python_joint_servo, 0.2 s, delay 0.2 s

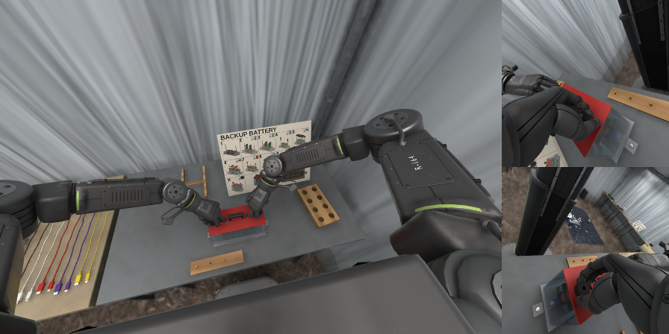R joints 82 34 -124 97 125 -44 -93, 374 -93 141, 0 0 -100, -62 78 0, 15, tips 8 25 103, 23 51 105, 6 54 105, -8 34 48, -18 34 43. L joints 77 39 -117 103 109 -36 -68, 369 77 140, 1 1 -100, 38 92 1, 9, tips 25 -32 102, 20 -53 105, 4 -53 105, -8 -34 48, -18 -35 43. Torso joints 871. Base. Camera 128 -15 753, 59 -12 -80, -19 -98 0
right.servo_j([1.439, 0.600, -2.168, 1.693, 2.181, -0.761, -1.620])
right.gripper.move(0.015)
right.move_thumb(0.008, 0.025, 0.103)
right.move_index(0.023, 0.051, 0.105)
right.move_middle(0.006, 0.054, 0.105)
right.move_ring(-0.008, 0.034, 0.048)
right.move_little(-0.018, 0.034, 0.043)
left.servo_j([1.340, 0.685, -2.051, 1.802, 1.901, -0.626, -1.191])
left.gripper.move(0.009)
left.move_thumb(0.025, -0.032, 0.102)
left.move_index(0.020, -0.053, 0.105)
left.move_middle(0.004, -0.053, 0.105)
left.move_ring(-0.008, -0.034, 0.048)
left.move_little(-0.018, -0.035, 0.043)
torso.move(0.871)
base.move(0.000, 0.000, 0.000)

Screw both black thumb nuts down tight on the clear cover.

right.servo_j([1.498, 0.730, -2.300, 1.932, 1.567, -0.263, -0.520])
right.gripper.move(0.001)
right.move_thumb(0.017, 0.043, 0.097)
right.move_index(0.019, 0.044, 0.102)
right.move_middle(0.005, 0.044, 0.101)
right.move_ring(-0.009, 0.035, 0.047)
right.move_little(-0.018, 0.035, 0.043)
left.servo_j([1.316, 0.492, -1.972, 1.573, 2.037, -1.115, -1.832])
left.gripper.move(0.000)
left.move_thumb(0.015, -0.044, 0.098)
left.move_index(0.018, -0.043, 0.102)
left.move_middle(0.004, -0.044, 0.101)
left.move_ring(-0.009, -0.035, 0.048)
torso.move(0.870)
base.move(0.000, 0.000, 0.001)
